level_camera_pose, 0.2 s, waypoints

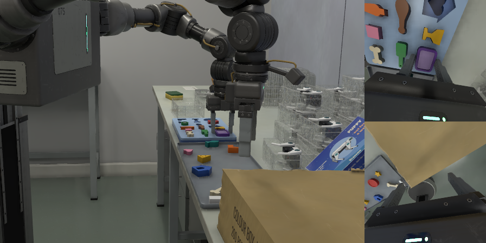R 130 248 926, 0 100 0, -22 0 -98, 110. L 145 411 1692, 0 100 0, 99 0 11, 50. Camera 452, 0 22 98, 100 -2 0
R533562481500600500478500402110 L536603673500600500599500511050

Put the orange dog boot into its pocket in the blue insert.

L537597670500600500599500512042
